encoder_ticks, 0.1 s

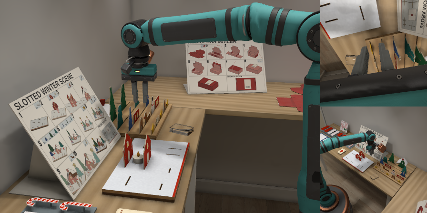R joints 6 0 98 -4 80 71, 664 -74 173, 2 -7 -100, 97 25 0, 22. Base. Camera 104 933 548, 41 -85 -33, -90 -43 0
2111,2054,3163,2001,2959,2853,22,0,0,2048

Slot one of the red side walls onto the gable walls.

2158,2103,3128,1976,2929,2812,22,0,0,2048
